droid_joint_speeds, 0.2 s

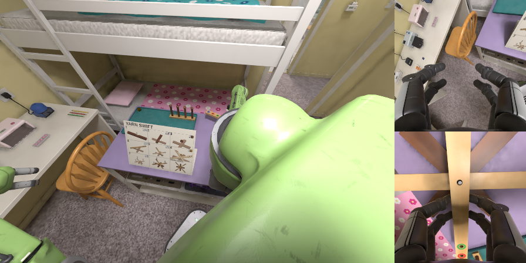R joints 67 43 17 27 34 -106 -132, 312 -733 85, 0 0 -100, -16 99 0, 25, tips 18 -20 145, 18 21 146, -18 21 146, -18 -20 146. L joints 0 -9 90 58 47 -131 97, 600 193 406, 57 0 -82, -54 -75 -38, 56, tips 18 36 146, 18 -36 146, -18 -36 146, -18 36 146. Torso joints 736. Base. Head -50 52. Camera 81 -61 816, 39 -47 -79, -77 -64 0

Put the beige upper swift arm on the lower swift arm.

[-0.02, 0.01, -0.03, -0.01, -0.02, 0.04, 0.00, 0.92, 0.000, 0.000, 0.000, 0.000, 0.000, 0.000, 0.000, 0.000, 0.000, 0.000, 0.000, 0.000, 0.00, 0.00, 0.00, 0.00, 0.00, 0.00, 0.00, 0.56, 0.000, 0.000, 0.000, 0.000, 0.000, 0.000, 0.000, 0.000, 0.000, 0.000, 0.000, 0.000, 0.000, 0.000, 0.000, 0.00, 0.00, 0.00]
